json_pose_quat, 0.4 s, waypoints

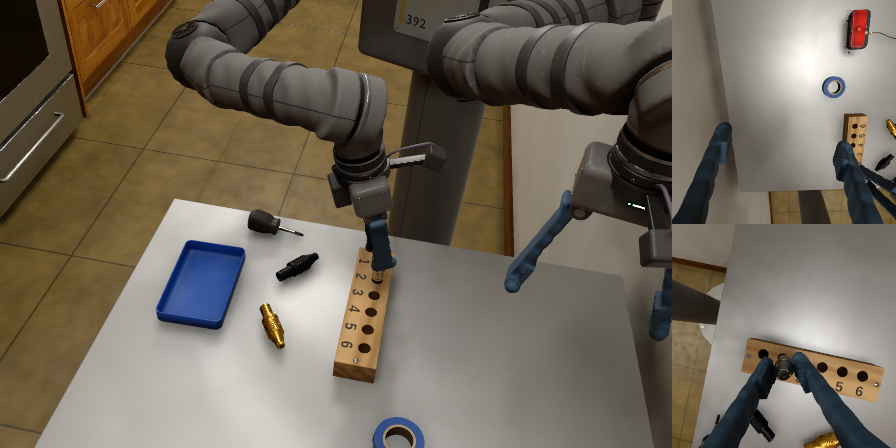R 463 77 98, -16 20 -97, 77 64 0, 22. L 589 340 281, 0 0 -100, 11 -99 0, 124. Camera 1099 304 759, -67 -31 -68, -48 88 7
{"right": {"position": [0.463, 0.077, 0.098], "rotation": [0.116, -0.422, -0.898, -0.056], "gripper": 0.022}, "left": {"position": [0.589, 0.340, 0.281], "rotation": [0.000, -0.998, -0.057, 0.000], "gripper": 0.124}}

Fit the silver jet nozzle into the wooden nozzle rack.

{"right": {"position": [0.556, 0.108, 0.111], "gripper": 0.000}}
